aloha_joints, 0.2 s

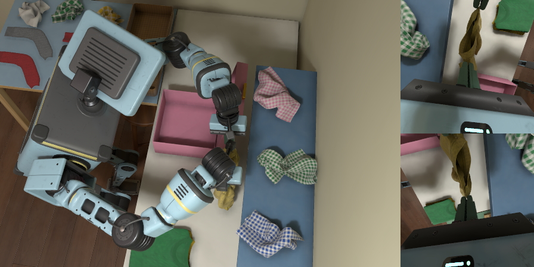R joints 143 31 -83 73 103 -103 -44, 588 -189 1136, 13 11 -99, 99 0 13, 2. L joints 142 2 -84 55 109 -88 -35, 587 -60 1134, 13 -32 -94, -99 2 -14, 2. Torso joints 366. Base. Camera 578 -639 2399, -7 43 -90, 99 13 -1
[2.486, 0.034, -1.463, 0.968, 1.899, -1.541, -0.603, 0.01, 2.488, 0.536, -1.452, 1.283, 1.801, -1.800, -0.770, 0.02, 0.366, 0.000, 0.000, 0.000]

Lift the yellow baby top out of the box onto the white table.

[2.457, 0.053, -1.477, 1.019, 1.894, -1.515, -0.579, 0.01, 2.458, 0.557, -1.462, 1.328, 1.797, -1.772, -0.753, 0.00, 0.366, 0.000, 0.000, 0.000]
